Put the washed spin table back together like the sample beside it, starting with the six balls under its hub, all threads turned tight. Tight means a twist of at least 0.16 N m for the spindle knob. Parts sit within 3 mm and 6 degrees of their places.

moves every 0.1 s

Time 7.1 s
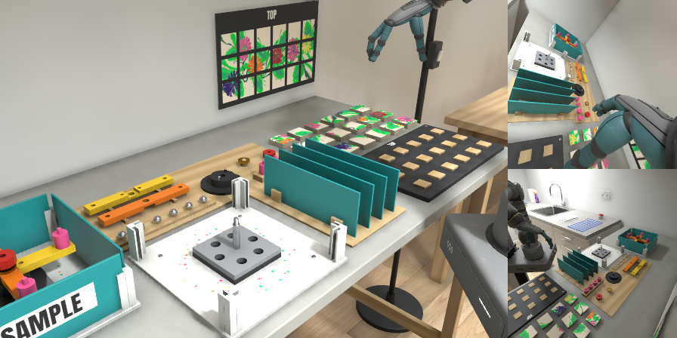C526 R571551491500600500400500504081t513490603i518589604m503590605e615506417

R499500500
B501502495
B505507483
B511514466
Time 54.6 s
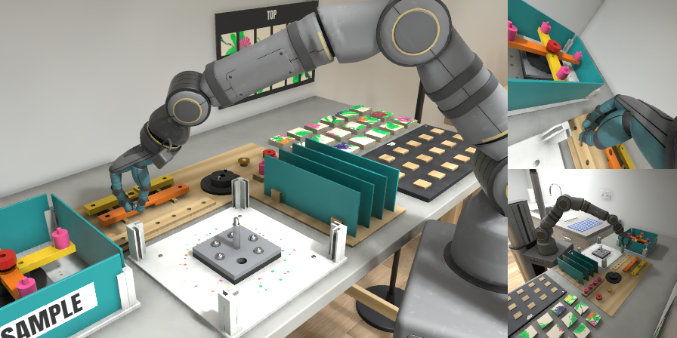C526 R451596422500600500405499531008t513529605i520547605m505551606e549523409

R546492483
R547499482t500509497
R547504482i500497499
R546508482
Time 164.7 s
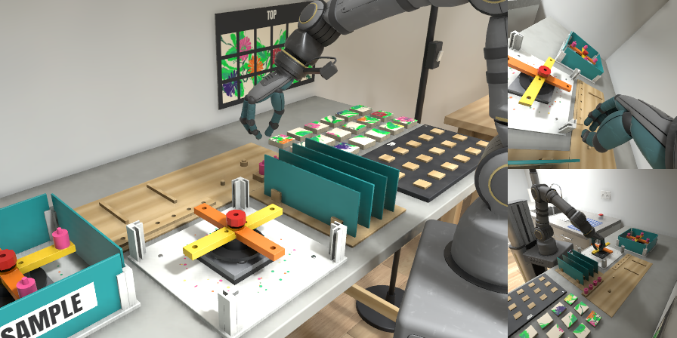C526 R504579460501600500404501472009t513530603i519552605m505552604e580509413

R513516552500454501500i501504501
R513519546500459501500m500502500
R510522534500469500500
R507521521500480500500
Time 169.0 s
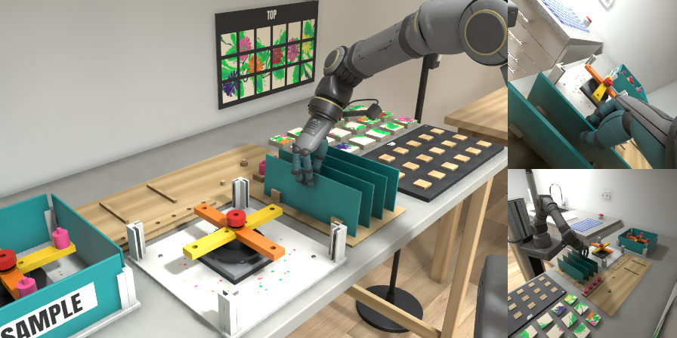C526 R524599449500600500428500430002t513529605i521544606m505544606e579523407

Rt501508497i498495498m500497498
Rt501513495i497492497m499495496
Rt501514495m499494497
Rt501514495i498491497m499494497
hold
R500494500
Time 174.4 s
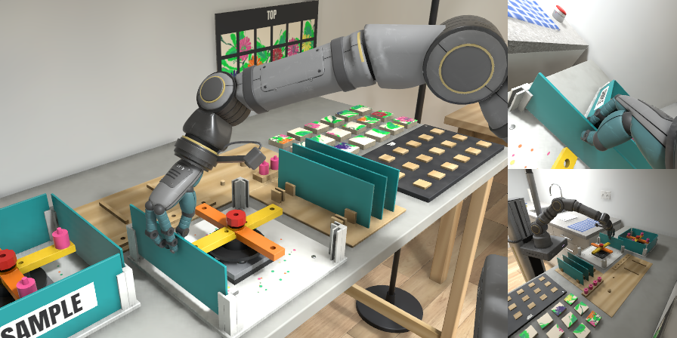C526 R470596393497600496426496433000t512531604i519543606m505543605e560529390

R501512500
Rt501510497i499494498m500495498
Rt500504499i500498499m500498499
R500499501t500499500i500501500m500501500
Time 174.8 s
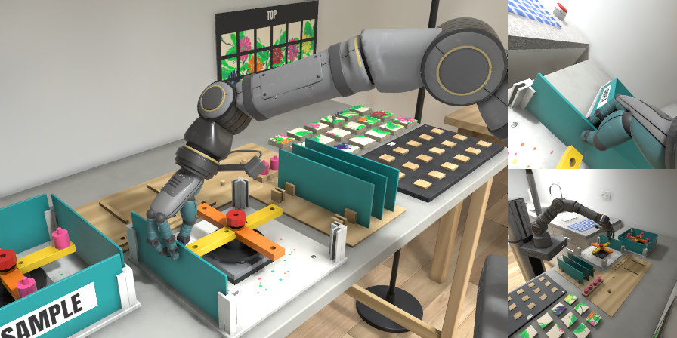C526 R470598393497600496426496433000t512531604i520543606m505543605e560530391

Rt500499500m500502500
Rt500499500i500504501m500502500
Rt500499500i500507502m500503500
Rt500495500i499509500m500507500
Rt501494500i500511499m500507500
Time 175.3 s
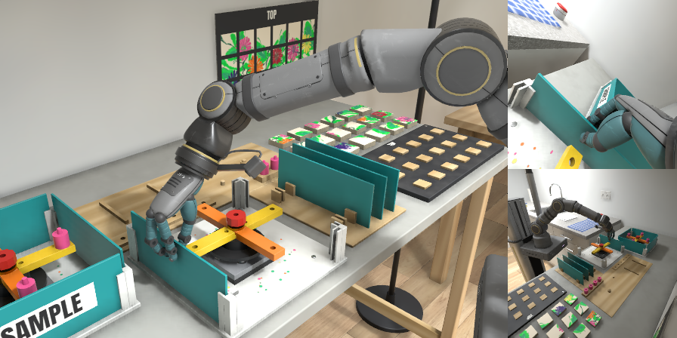C526 R470598393497600496426496433007t512528604i519547607m505547605e560530391

Rt501496500i501509499
Rt501500500i501504499
Rt500502500i501500500
R501493500
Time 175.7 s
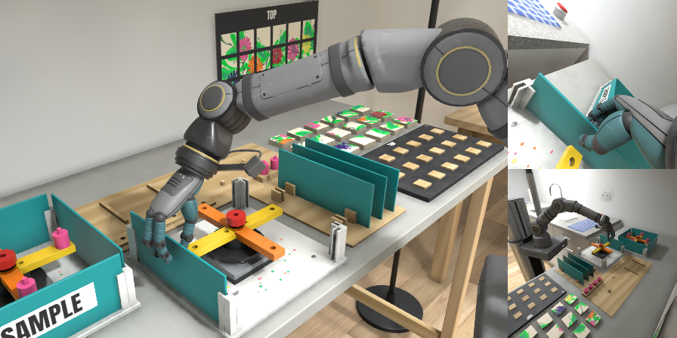C526 R470598393497600496426496433016t513525604i520554605m505552605e560530391

R501484500
R502470502t500498500i500502500m500503500
R504459504
R512453514
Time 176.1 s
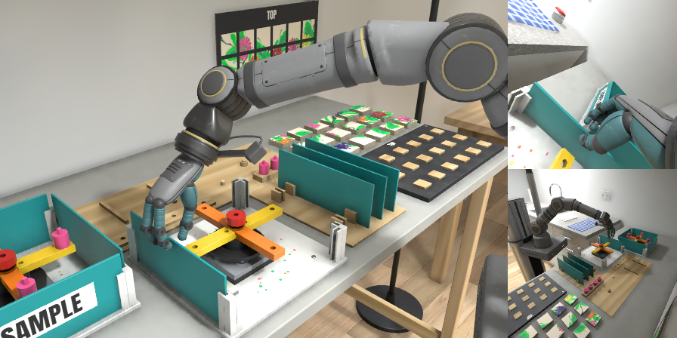C526 R471591393497600496426496433017t512524604i520554605m505554605e561528390

R525454527
R538463540500499500500
R548477550
R552491554501499499500
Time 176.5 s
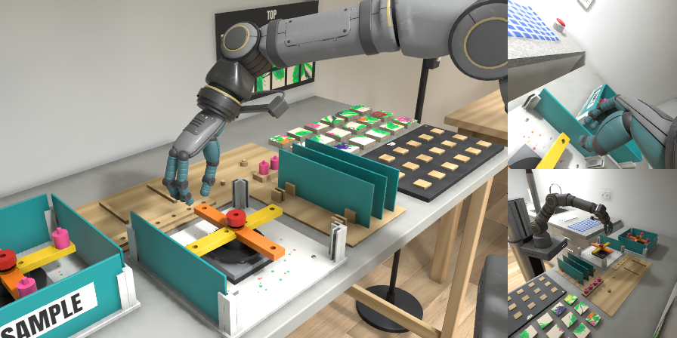C526 R478579401497600496426495433019t512523604i520555605m505555605e569522392

R554502556e523487510
R554508557
R555511557501499499500
R555512557
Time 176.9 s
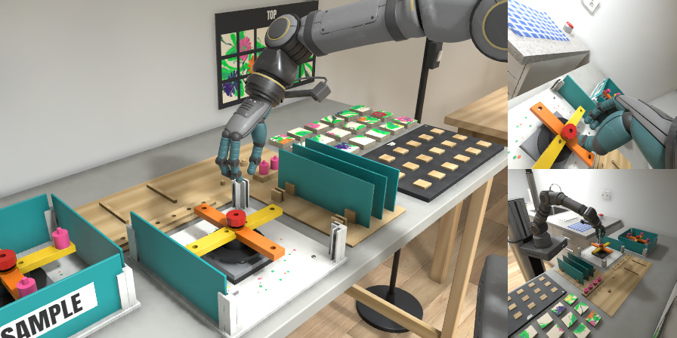C526 R495579418498600497427496432019t512523604i520555605m505555605e576518395

R555513557501499499500
R554513556501499498500
R554513556
R552513555
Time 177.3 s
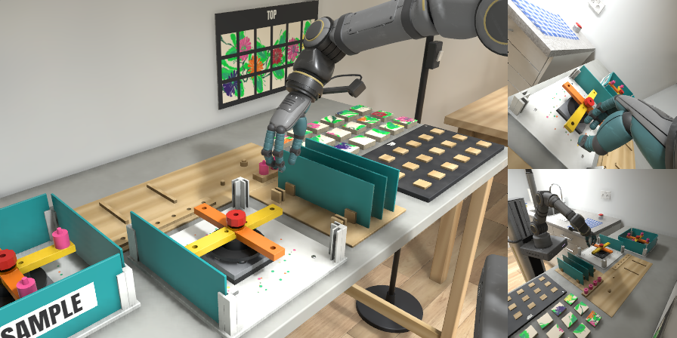C526 R515584438499600498427498431019t512523604i520555605m505555605e580518401

R551512553501499499500
R544511546
R534508536
R522505524501500499500
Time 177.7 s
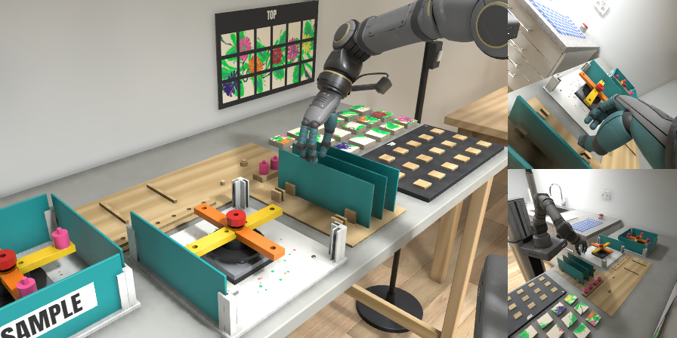C526 R529587453499600499428499431019t512523604i520555605m505555605e583521408

R512503513
hold
hold
hold
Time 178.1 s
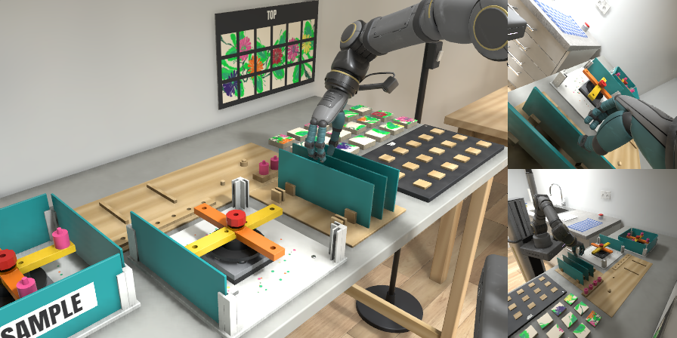C526 R532588456500600500428500431019t512523604i520555605m505555605e583522409

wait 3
R499510500
R499521500
R498529500
R498529500t500503500i500497500m500497500
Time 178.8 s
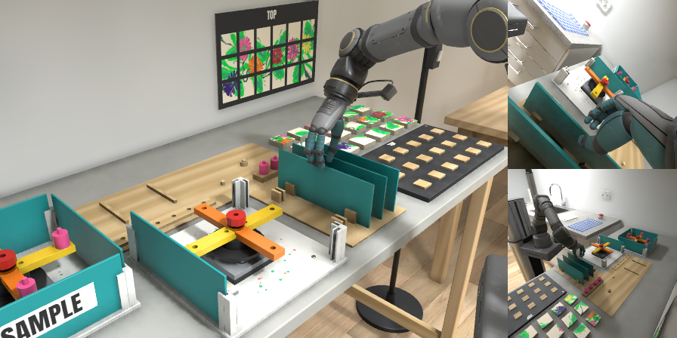C526 R532592456500600500428500431019t512523604i520555605m505555605e582523410

R499521500t500505500i500495500m500495500
R500512500i500495500
R500505500t500504500i500495500m500495500
Rt500504500i500495500m500495500
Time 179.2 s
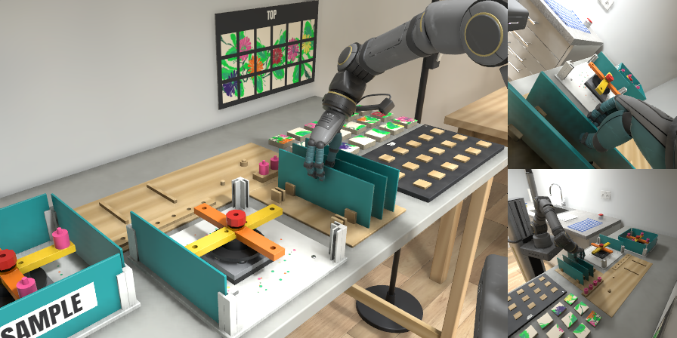C526 R532599456500600500428500431010t513528604i520550605m505550605e581524412

Rt500504500i500494500m500495500
Rt500504500i500494500m500495500
Rt500504500i500495500m500495500
Rt500502499i500498499m500499499
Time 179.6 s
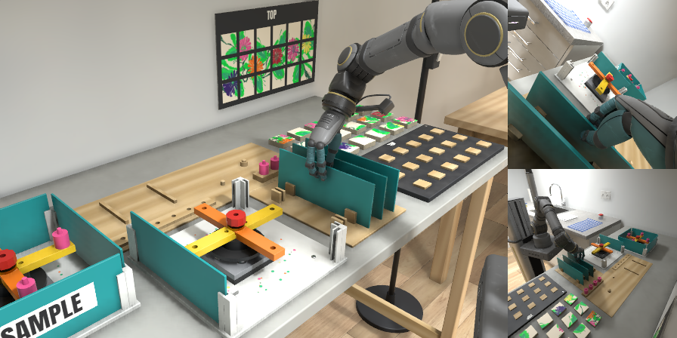C526 R532599456500600500428500431002t513531605i520545606m505545606e581524412

Rt501508497i499496498m500498498
Rt501513495i498494497m500496497
Rt502516494i498495497m500495497
Rt502517494i498493497m500494498
hold
Rm499495498
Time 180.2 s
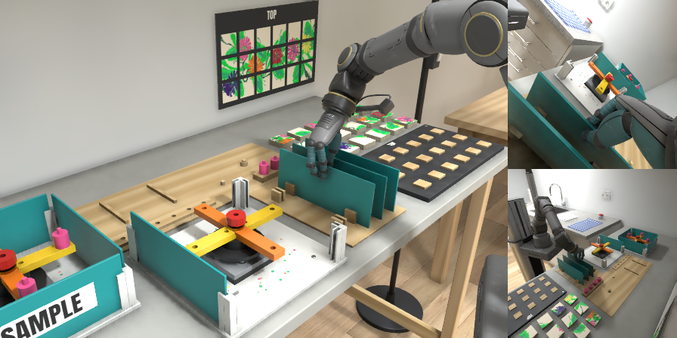C526 R532599456500600500428500431000t513531604i520543606m506543604e581524412

R500494501t502516494
R500484501
R498469500500501500500
R495455498500503500500e504490488
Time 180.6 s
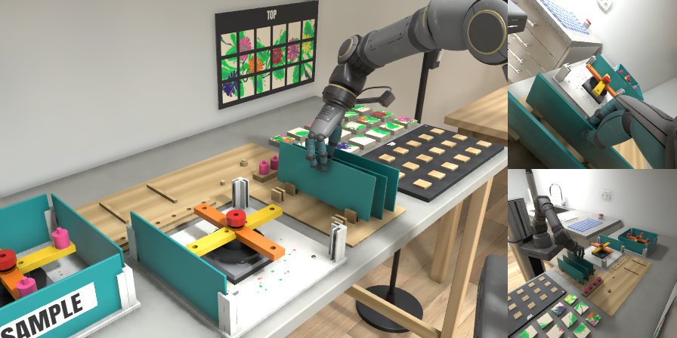C526 R532593456500600500427500431000t512531604i520542606m505543605e582523411

R485446494500511501500e504486482
R470442490500522501500
R455447484500533501500
R444457480500542501500
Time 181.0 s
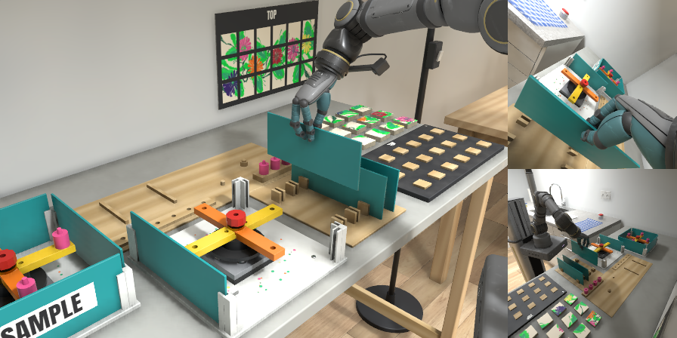C526 R522576453500600500413500450000t512531604i520541605m505544605e583519404

R437470477500547502500
R435481477500549502500
R434488477500550502500
R434492477501550502500
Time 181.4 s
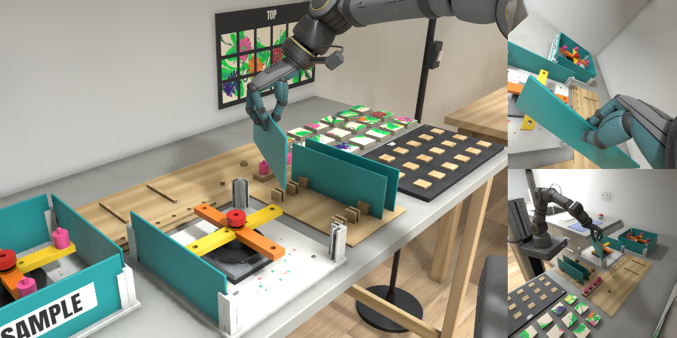C526 R502570446499600500400499501000t512531604i520541605m505544605e583514394

R433495477501551502500
R432499476502550503500
R434507477502548503500
R439520478503544503500t504517494i499496498
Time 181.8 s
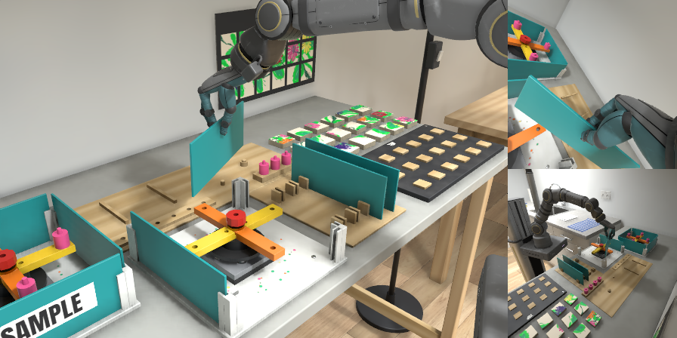C526 R482570439499600502414498552000t512531604i520541605m505544605e573518385

R452529483503535502500
R469532489502522501500
R485526495502511500500
R495516499
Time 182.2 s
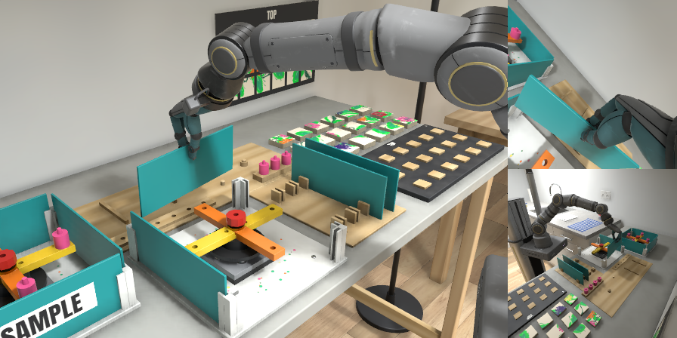C526 R471579436498600504430496571000t512531605i520542605m505544605e561527379

hold
hold
R501500501
hold
hold
